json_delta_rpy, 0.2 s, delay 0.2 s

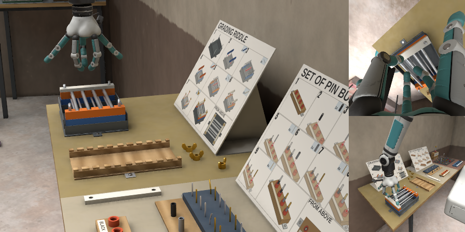R 519 135 148, -1 1 -100, -14 -99 -1, 33, tips 0 -25 147, 109 -35 132, 14 20 146, -14 20 146, -111 -36 131. Base. Camera 145 -1547 578, 34 88 -33, 93 -37 -1

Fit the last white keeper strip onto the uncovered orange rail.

{"arm": {"position": {"x": -0.6, "y": -7.8, "z": -0.8}}}
